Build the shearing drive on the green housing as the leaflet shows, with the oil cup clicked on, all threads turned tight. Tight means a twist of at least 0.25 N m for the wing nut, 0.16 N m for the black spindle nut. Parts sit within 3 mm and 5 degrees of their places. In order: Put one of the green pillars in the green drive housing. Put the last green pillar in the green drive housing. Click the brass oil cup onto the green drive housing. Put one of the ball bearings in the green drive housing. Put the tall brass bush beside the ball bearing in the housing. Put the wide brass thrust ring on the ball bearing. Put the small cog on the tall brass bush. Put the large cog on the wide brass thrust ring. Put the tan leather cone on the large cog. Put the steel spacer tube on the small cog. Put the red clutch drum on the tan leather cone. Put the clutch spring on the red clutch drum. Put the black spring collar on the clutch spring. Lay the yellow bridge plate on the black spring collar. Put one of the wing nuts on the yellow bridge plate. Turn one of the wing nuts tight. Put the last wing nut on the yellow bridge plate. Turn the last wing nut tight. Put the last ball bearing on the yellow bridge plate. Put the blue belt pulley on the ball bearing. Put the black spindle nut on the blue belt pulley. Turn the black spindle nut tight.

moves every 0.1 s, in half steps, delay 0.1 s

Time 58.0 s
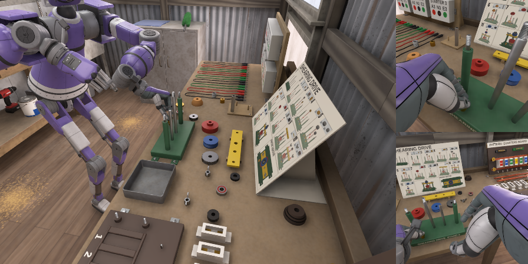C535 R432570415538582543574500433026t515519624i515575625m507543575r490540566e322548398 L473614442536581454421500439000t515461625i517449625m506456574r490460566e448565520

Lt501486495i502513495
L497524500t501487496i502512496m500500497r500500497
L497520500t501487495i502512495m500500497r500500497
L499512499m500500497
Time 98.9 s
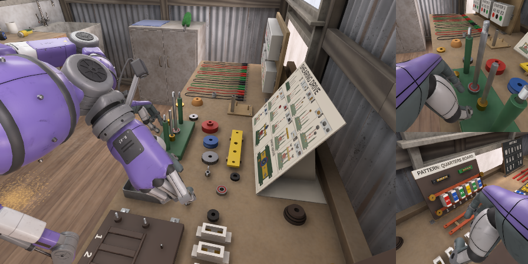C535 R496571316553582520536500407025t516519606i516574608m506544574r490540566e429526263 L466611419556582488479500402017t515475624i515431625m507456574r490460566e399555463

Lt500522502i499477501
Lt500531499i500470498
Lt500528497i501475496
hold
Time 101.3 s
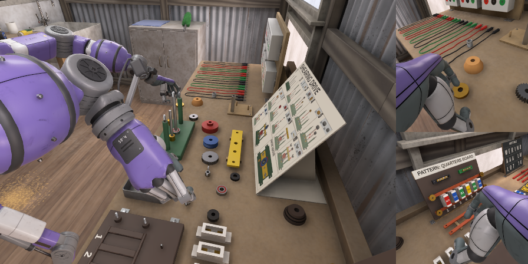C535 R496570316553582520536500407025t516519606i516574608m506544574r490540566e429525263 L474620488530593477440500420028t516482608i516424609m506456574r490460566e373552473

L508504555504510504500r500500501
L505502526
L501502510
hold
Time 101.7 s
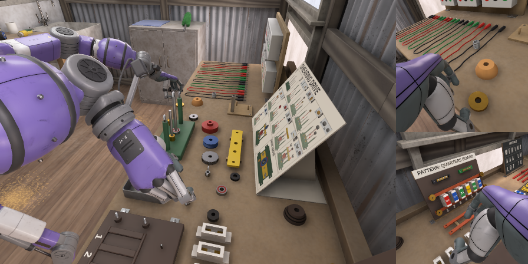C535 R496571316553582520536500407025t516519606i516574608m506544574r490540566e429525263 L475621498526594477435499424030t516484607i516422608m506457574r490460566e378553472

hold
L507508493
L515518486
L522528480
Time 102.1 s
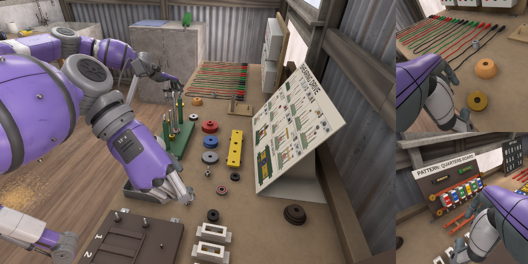C535 R496570316553582520536500407025t516519606i516574608m506544574r490540566e429525263 L476623497526594477435500424030t516484607i516422608m506457575r490460566e378553472

L523532478
L519530482
L510524490t500498499i500502500
L503522497t501493499i501508500
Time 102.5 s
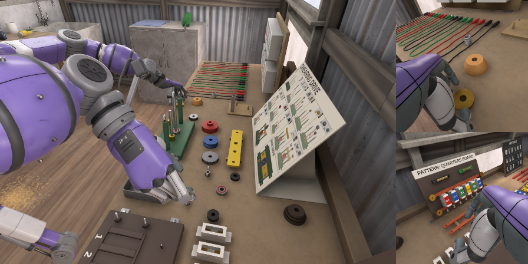C535 R496571316553582520536500407025t516519606i516574608m506544574r490540566e429525263 L480629493526594477435500424030t516484607i516422608m506457575r490460566e383555470

L501518499t500495500i500501500e510500496
Lt500497499i500504499m500500498r500500499
L500502500t500501500i500501500m500500499r500501500
Lt500500499i501504499r500500499
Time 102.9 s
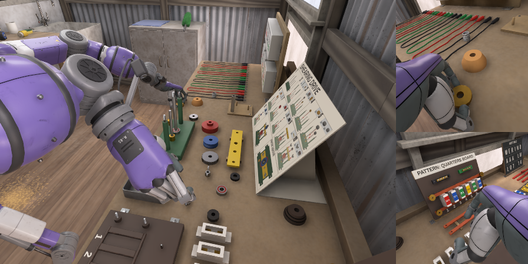C535 R496571316553582520536500407025t516519606i516574608m506544574r490540566e429525264 L480631493526594477435500424023t516479606i516426607m506456574r490460566e385555469

Lt500498500i501505499m500500498r500499498
Lm500500497r500500497
Lt500498500i500503500r500500497
Lt500497500m500500497r500500497
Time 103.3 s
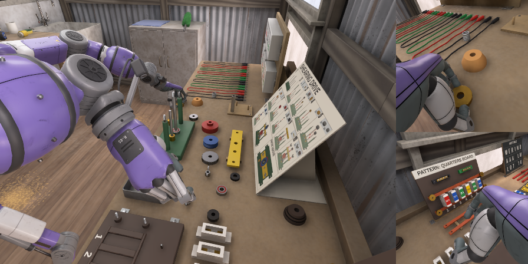C535 R496571316553582520536500407025t516519606i516574608m506544574r490540566e429525263 L480632493526594477435500424022t516480606i517429607m506456571r490460563e385555469

Lm500500497r500500497
Lr500499498
hold
hold
L500492500
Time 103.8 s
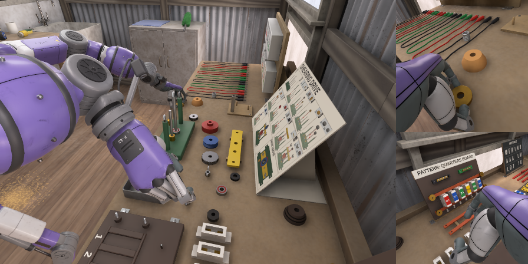C535 R496571316553582520536500407025t516519606i516574608m506544574r490540566e429525263 L480631493526594477435500424022t516479607i517429608m506456568r490459560e385555469

L500480500
L501458501i501504499m500500499
L503438500500502500500
L501414499t501497499
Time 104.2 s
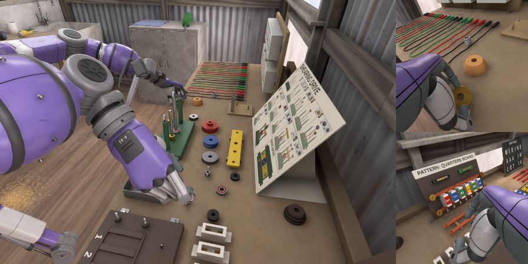C535 R496571316553582520536500407025t516519606i516574608m506544574r490540566e429525263 L480626493526594477435500424021t516479607i517429608m506456567r490459560e384554470

L500400497500502500500t501496499i501504499r500500499
L500392494i500505498m500499499r500499498
L499394484500504500500t500495498m500499498
L500404465t500494498i500506498m500500497r500499498
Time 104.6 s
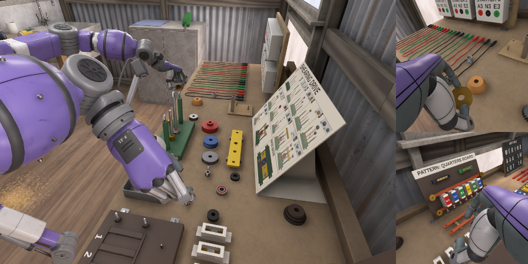C535 R496570316553582520536500407025t516519606i516574608m506544574r490540566e429525263 L480605492526594477434500425021t517479607i517430608m506456566r490458559e379550472

L501414439500504500500t500493497i501507498m500500497r500499498
Re500502500 L500438418e493482501
L500456404500504500500m500499499
L501468398r500500499
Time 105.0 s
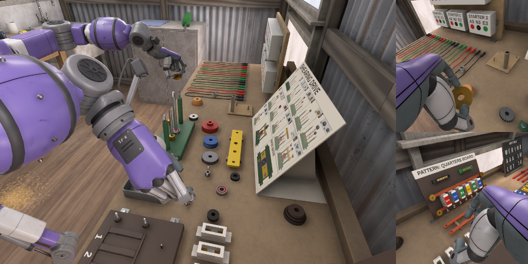C535 R496571316553582520536500407025t516519606i516574608m506544574r490540566e429525263 L480590478525594477433500426021t517478607i517429608m506456563r490457557e375546472

L501476398
L502476394499502501500
L501478395500504503500
L501476392e533480488
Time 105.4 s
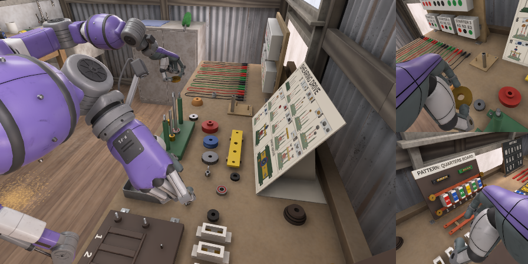C535 R496571316553582520536500407025t516519606i516574608m506544574r490540566e429526263 L480584457525594477431500427022t517478607i517429608m506455563r490457556e378544472

L499476394500502500500e534478487
L501476398500502500500e542476483
L499482408499504501500e539480483
L499496432
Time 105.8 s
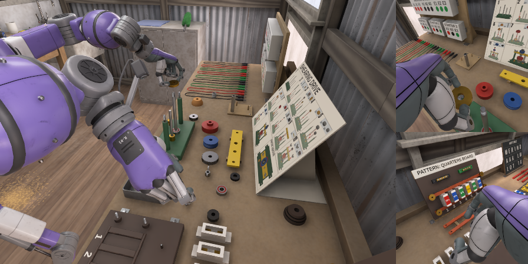C535 R496571316553582520536500407025t516519606i516574608m506544574r490540566e429526263 L480579435524594477430501428022t517478607i517429608m506455563r490457556e385540469

L500512462
L500514486
hold
hold
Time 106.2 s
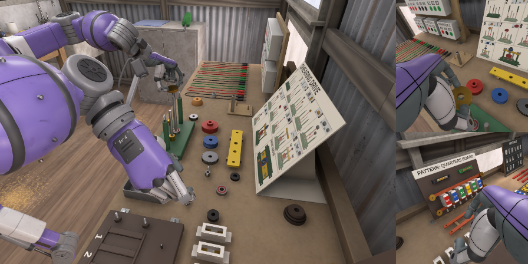C535 R496571316553582520536500407025t516519606i516574608m506544574r490540566e429526263 L480581428524594476429500429022t517478607i517429608m506455563r490457556e390539467

hold
L501500501494500500500
L501502501487500501500
L503504503480500502500
L503506503474500502500
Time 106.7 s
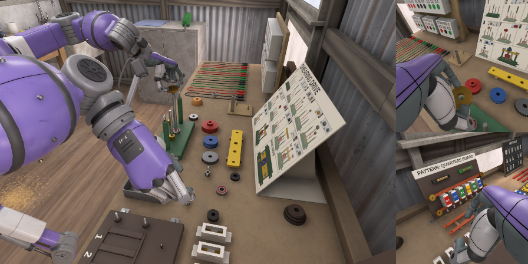C535 R496571316553582520536500407025t516519606i516574608m506544574r490540566e429526263 L481581428524593472429497429022t517478607i517429608m506455563r490457556e389539467

L501508501482500501500
L500510503490500501500
L501514501496500501500
L500516500
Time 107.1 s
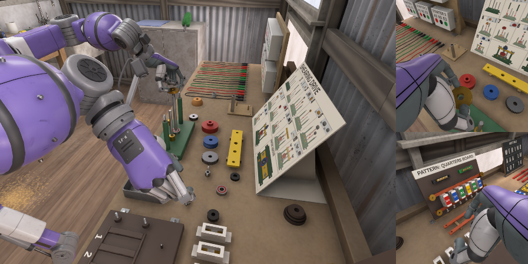C535 R496571316553582520536500407025t516519606i516574608m506544574r490540566e429526263 L481582428523589460429487430022t517478607i517429608m506455563r490457556e387541468

L500520500
L500524500
L500528500
L499530499503500500500
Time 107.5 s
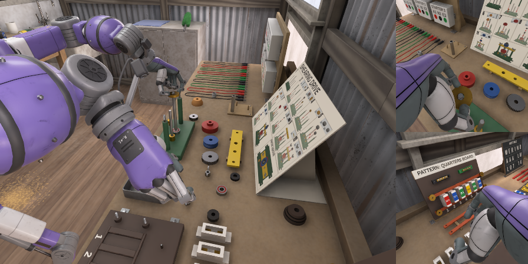C535 R496571316553582520536500407025t516519606i516574608m506544574r490540566e429526263 L481586428522589460429486430022t517478607i517429608m506455563r490457556e387542469

L500532500511500498500
L500536497520500498500
L500548497524500497500e520502492
L500560497523500498500
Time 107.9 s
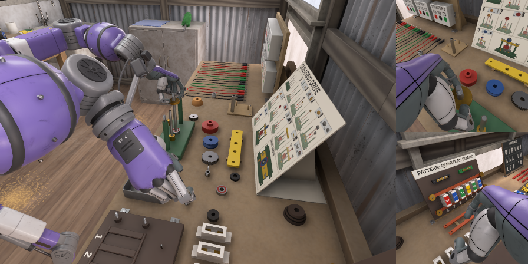C535 R496571316553582520536500407025t516519606i516574608m506544574r490540566e429526263 L481593428523591466429492430022t517478607i517429608m506455563r490457556e388544468

L500574500513500499500
L499586501506500500500
L500588500
L500582500
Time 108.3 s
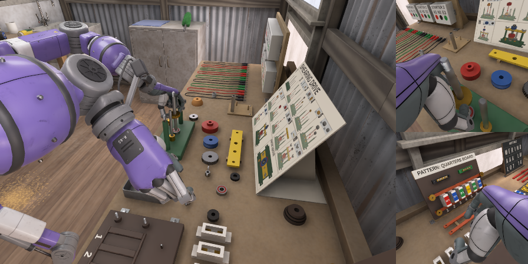C535 R496571316553582520536500407025t516519606i516574608m506544574r490540566e429526263 L481608428524594476429500429022t517478607i517429608m506455563r490457556e392548467

L499560501e513514493
L499536501e507508496
L500514500e501506499
Le501502499
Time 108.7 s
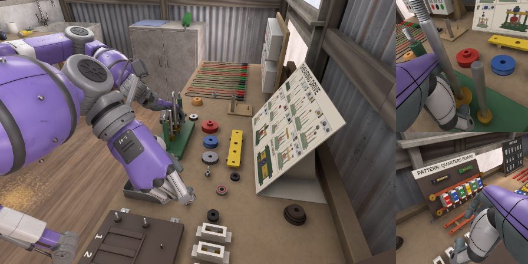C535 R496571316553582520536500407025t516519606i516574608m506544574r490540566e429526263 L481621428524594476429500429022t517478607i517429608m506455563r490457556e395551465

hold
hold
Lt500495499i501506498
Lt500498500i500502500
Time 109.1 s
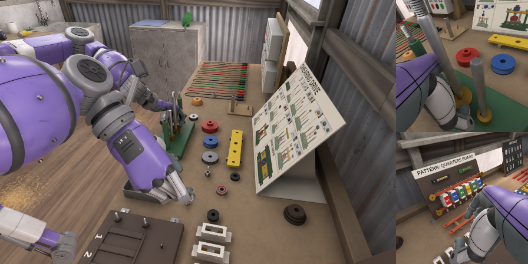C535 R496571316553582520536500407025t516519606i516574608m506544574r490540566e429526263 L481621428524594476429500429022t517478607i517429608m506455563r490457556e395552465

L501502501t500501500i500499500
Lt500502500
L500502500t500502500i500498500
Lt499503500i500497500
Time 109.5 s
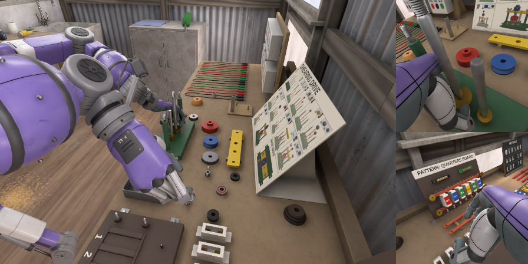C535 R496571316553582520536500407025t516519606i516574608m506544574r490540566e429526263 L481622428524594476429500429023t517479607i517428608m506455563r490457556e395552465

Lt499505501i499494500m500500502r500501502
Lt499503500m500501505r500501505
Li499497499m500502507r500501505
Lm500501507r500501505
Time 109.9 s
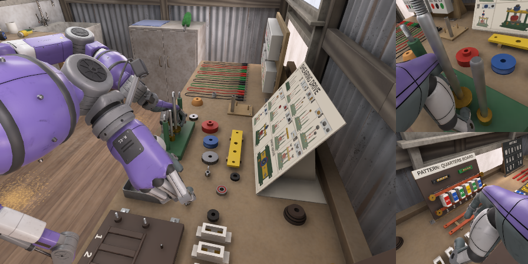C535 R496571316553582520536500407025t516519606i516574608m506544574r490540566e429526263 L481622428524594476429500429030t516484607i516423608m506455565r490458558e395552465

Lm500500506r500501505
Lr500501505
hold
Lm500500501
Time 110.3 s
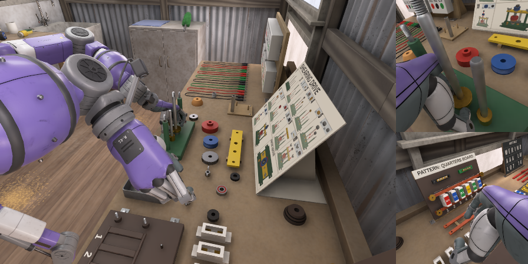C535 R496571316553582520536500407025t516519606i516574608m506544574r490540566e429526263 L481622428524594476429500429030t516484607i516422607m506456573r490459564e395552465

L500496500
L500482500
L500466500
L500448500
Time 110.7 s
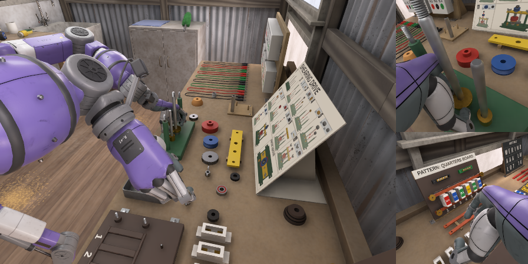C535 R496571316553582520536500407025t516519606i516574608m506544574r490540566e429526263 L481620428524594476429500429030t516484607i516422607m506456574r490459566e394551465

L500434500
L500432500
L500428500
L500430500e490472504
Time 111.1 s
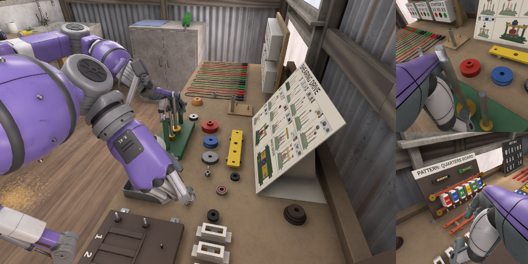C535 R496571316553582520536500407025t516519606i516574608m506544574r490540566e429526263 L481608428524594476429500429030t516484607i516422607m506456574r490459566e392548467

L497434503
L487446512
L474460525
L466454534
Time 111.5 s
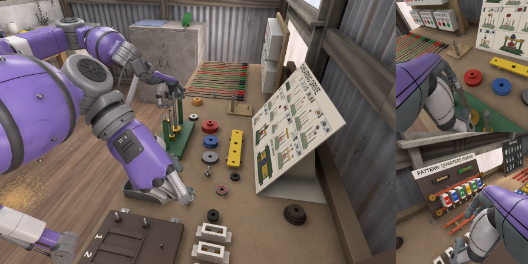C535 R496571316553582520536500407025t516519606i516574608m506544574r490540566e429525263 L480595429524594476429500429030t516484607i516422607m506456574r490459566e389543468

L463448537
L466452534
L475468526
L487484515
